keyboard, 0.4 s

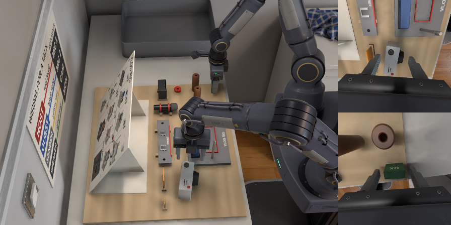R 184 1213 1177, 0 100 0, 2 0 100, 70. L 70 1129 765, 0 100 1, 100 0 -6, 66. Base. Camera 1263, 0 77 64, 100 0 0

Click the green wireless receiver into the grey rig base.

R> f1 x62 L> a12 r4 s53 e3
